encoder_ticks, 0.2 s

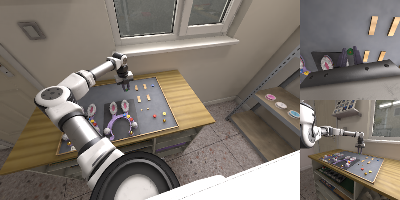R joints -41 97 97 83 82 84 125, 828 -6 74, 1 0 -100, 23 -97 0, 20. Torso joints 608. Base. Camera 245 -21 596, 63 -17 -75, -26 -96 0
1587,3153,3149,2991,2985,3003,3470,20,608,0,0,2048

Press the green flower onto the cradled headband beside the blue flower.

1488,3169,3142,3135,2980,2994,3387,0,608,0,0,2048
